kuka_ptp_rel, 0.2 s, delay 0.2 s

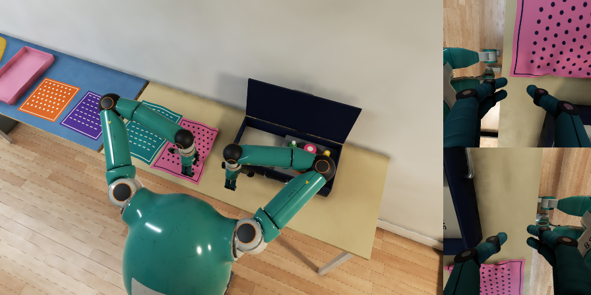R joints 125 62 -74 137 -73 85 101, 325 -92 127, 1 0 -100, -100 -2 -1, 32, tips 0 -25 146, 12 24 147, -12 23 147. L joints 135 64 -86 137 -70 77 99, 323 96 127, 0 0 -100, 100 1 0, 32, tips 0 25 145, 12 -24 147, -12 -24 147. Torso joints 381. Base. Camera -175 -279 1329, 46 21 -87, 35 -94 -4

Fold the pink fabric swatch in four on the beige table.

R: PTP_REL {A1 0.02, A2 -0.05, A3 0.00, A4 -0.02, A5 0.00, A6 0.01, A7 0.03}
R: GRIP(31.8)
L: PTP_REL {A1 -0.01, A2 0.05, A3 0.00, A4 0.03, A5 -0.01, A6 -0.01, A7 -0.02}
L: GRIP(32.1)
SET_base({forward 0.8, left 29.9, turn_left -0.36})
